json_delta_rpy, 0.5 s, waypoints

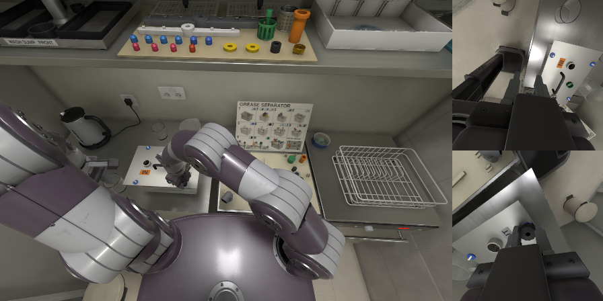R 316 199 186, 0 0 -100, -93 38 0, 31. L 220 400 357, 1 0 -100, 100 0 1, 32. Base. Camera 13 6 902, 55 1 -83, 3 -100 0

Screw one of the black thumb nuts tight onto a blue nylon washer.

{"right": {"position": {"x": -1.8, "y": -0.9, "z": -0.9}, "rotation": {"roll": 0.0, "pitch": 0.5, "yaw": -0.9}, "grip": 0.49}, "left": {"position": {"x": -1.0, "y": -0.1, "z": 0.0}, "rotation": {"roll": -0.2, "pitch": 0.3, "yaw": 0.1}}, "base": {"forward": 0.0, "left": -0.8, "turn_left": 0.0}}
